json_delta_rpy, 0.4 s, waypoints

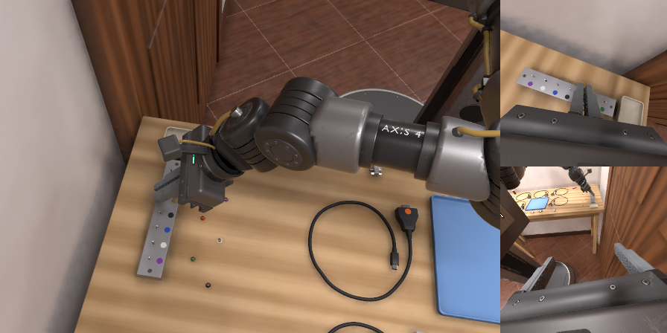R 478 -84 280, -18 83 -53, 95 28 12, 110. L 422 663 45, 61 22 -76, 34 -94 0, 4. Camera 230 943 688, 11 -50 -86, -94 -32 7

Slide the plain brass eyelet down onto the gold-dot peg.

{"right": {"position": {"x": 0.4, "y": -0.3, "z": -0.2}}, "left": {"position": {"x": 0.1, "y": 0.1, "z": -6.3}, "rotation": {"roll": 0.0, "pitch": -0.2, "yaw": 0.0}, "grip": 0.05}}
